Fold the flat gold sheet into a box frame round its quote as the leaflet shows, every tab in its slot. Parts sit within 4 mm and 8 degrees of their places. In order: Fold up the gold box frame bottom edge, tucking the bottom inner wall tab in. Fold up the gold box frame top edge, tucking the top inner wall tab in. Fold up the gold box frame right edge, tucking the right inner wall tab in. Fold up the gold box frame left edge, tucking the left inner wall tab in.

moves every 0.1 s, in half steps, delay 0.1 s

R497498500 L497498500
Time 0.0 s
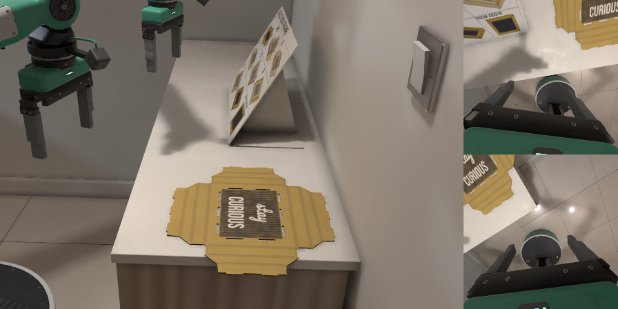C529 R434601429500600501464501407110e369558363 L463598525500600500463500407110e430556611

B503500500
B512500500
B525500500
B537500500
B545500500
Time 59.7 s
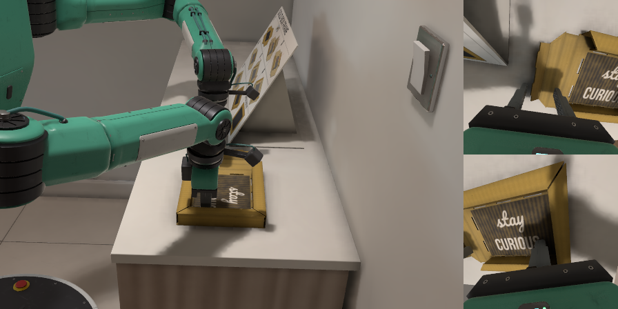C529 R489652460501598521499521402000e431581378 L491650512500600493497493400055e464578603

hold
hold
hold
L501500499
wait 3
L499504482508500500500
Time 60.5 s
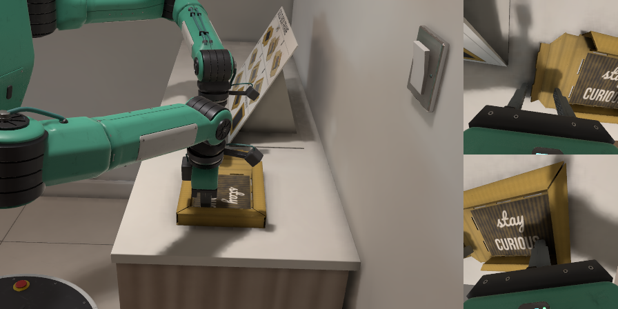C529 R489652460501598521499521402000e431581378 L491650512500600493497493400055e464578603

L498508466514500500500
L498506460516502499500
L498502466511500500500
L499498476508500500500
L500492486
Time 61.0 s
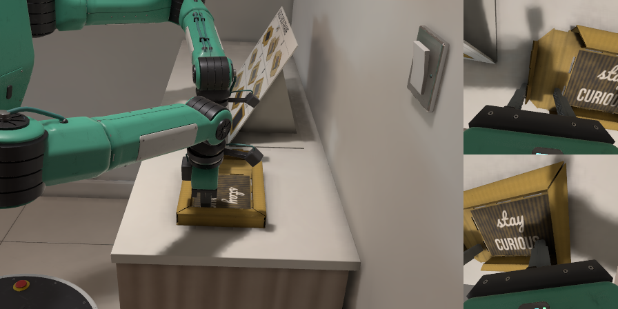C529 R489652460501598521499521402000e431581378 L491650505500600505497505400056e472579591

L499484493494500500500
L500478494489500500500
L500472489483500500500
L499466482479500501500e487486521
L499462473476500501500e487490521
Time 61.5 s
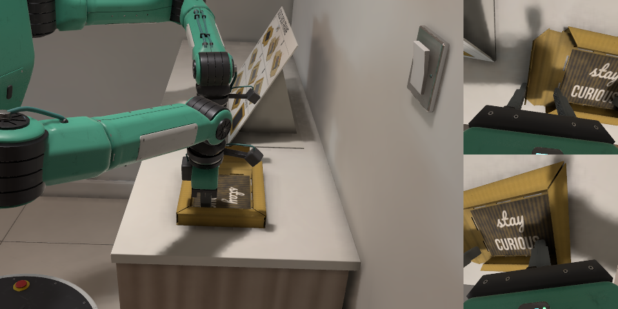C529 R489652460501598521499521402000e431581378 L491646504500600498497498400056e470577595

L499464467477500500500e491494514
L499474467480500500500
L499484467484502501500
L499498470486502500500
L499510470487500498500
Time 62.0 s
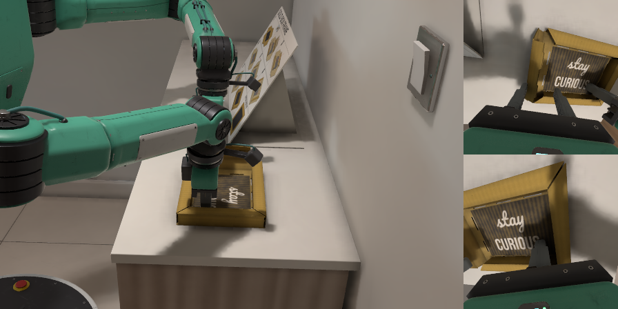C529 R489652460501598521499521402000e431581378 L491638497499598482497482402056e469576596

L500524477492500500500
L499534482
L499538487501500501500
L500540492507500499500
L499532496516500499500
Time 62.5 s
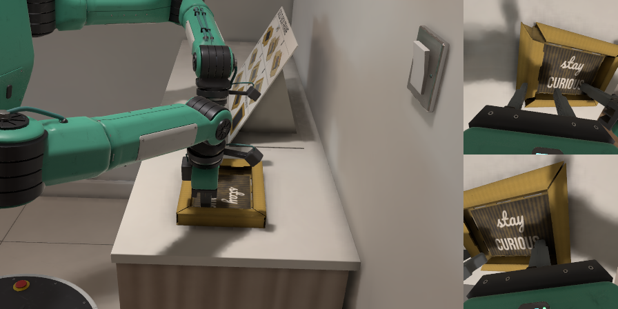C529 R489652460501598521499521402000e431581378 L491645492499598480497480402055e471580592

L500516497520500500500
L500496500520500500500
L500480506518500499500
L500476517514500500500
L500480525508500500500e499478504
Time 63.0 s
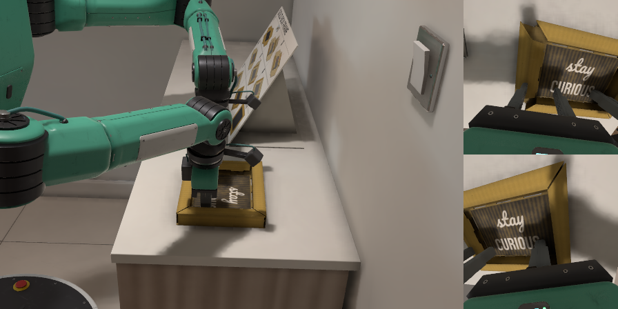C529 R489652460501598521499521402000e431581378 L491645494500600498497498400055e475578586

L501488530506500500500e493486515
L501496527e490494521
L500520523494500500500
L501538518489500500500
L500540508489500500500
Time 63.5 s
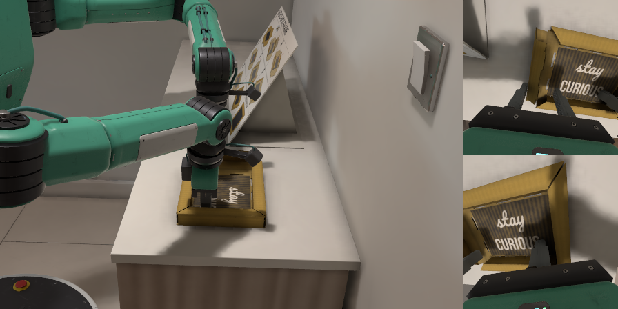C529 R489652460501598521499521402000e431581378 L491646500500600497497497400055e472578592

L499528499492500500500
L499510487492500500500
L500496483490500501500
L500480480489500500500
L502472479486500500500
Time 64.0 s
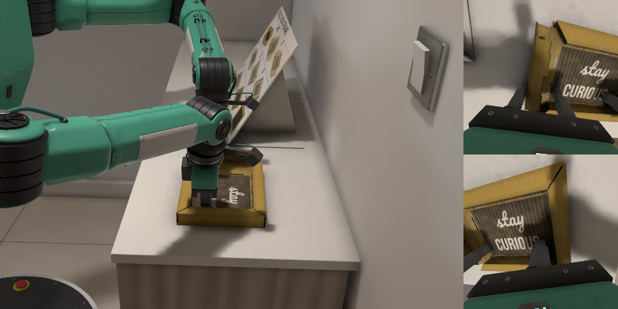C529 R489652460501598521499521402000e431581378 L491650498499599489497489401056e470579594

L500476477486500500500
L500484480489500500500
L499488482492500500500
L499490484492500500500
L499494490
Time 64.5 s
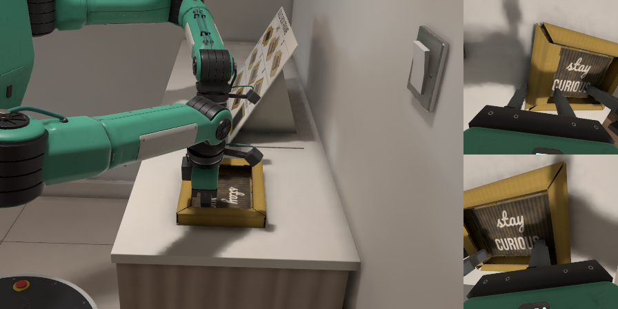C529 R489652460501598521498521402000e431581378 L491645494499598479497479402056e470579595

hold
hold
L500498497500500500484
hold
hold
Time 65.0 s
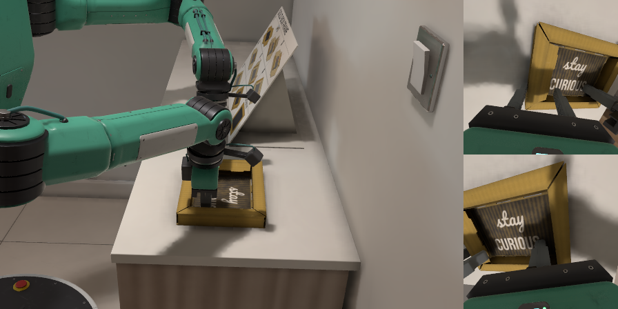C529 R489652460501598521498521402000e431580378 L491645494499598478497478403047e469579595

hold
L499498490
L497500491503500500500
L499504493511500500500
L497510494520500500500
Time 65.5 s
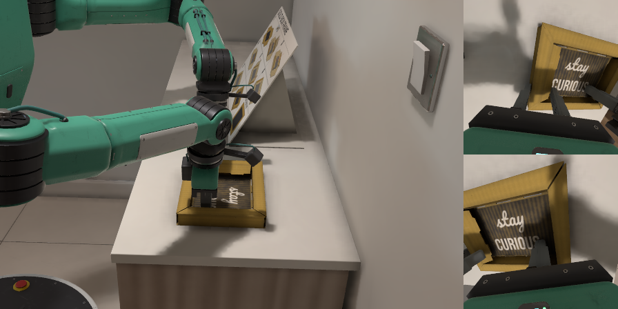C529 R490652460501598520498520402000e431580378 L491645494499598481497481402041e471579593

L497516497524500499500
L499522501521500499500e522498462
L499524507514500500500e513496476
L500518508508500500500e506500489
hold
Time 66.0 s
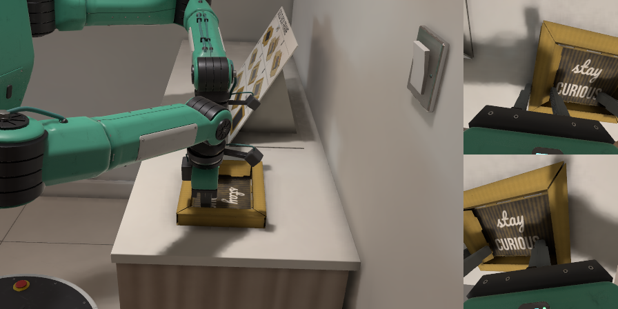C529 R490652460501598521498521402000e431581378 L491649495500600499497499400040e475578586

hold
hold
hold
L500500500500500500490
L500500500500500500490
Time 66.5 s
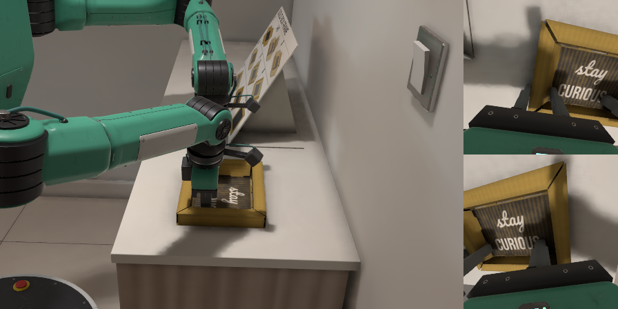C529 R490652460501598521498521402000e431581378 L491649496500600499497499400037e475578586

L500500500500500500490
L500504500501500501490
L499504499
hold
hold
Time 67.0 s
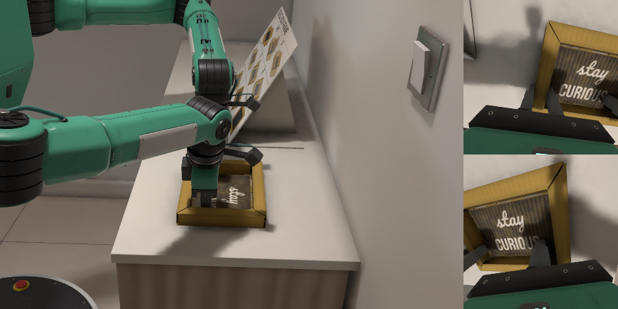C529 R490652460501598520498520402000e431580378 L491649497500600500497500400025e475578586

L499500496
L499494496
L499492496
L500492494500500500500
L500498494497500500500
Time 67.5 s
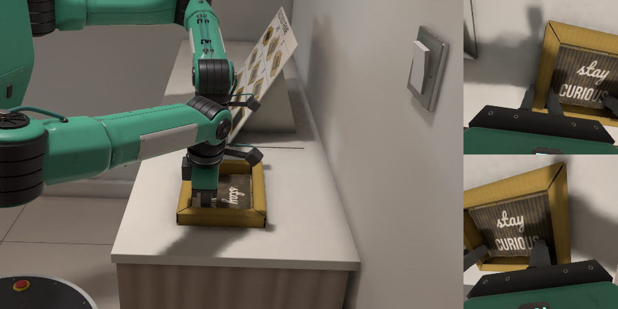C529 R490652460501598521498521402000e431580378 L491649497500600500497500400025e475578586

L499504493493500499500
L499508493492500500500
L500514492
L499516496
L499514501503500500500
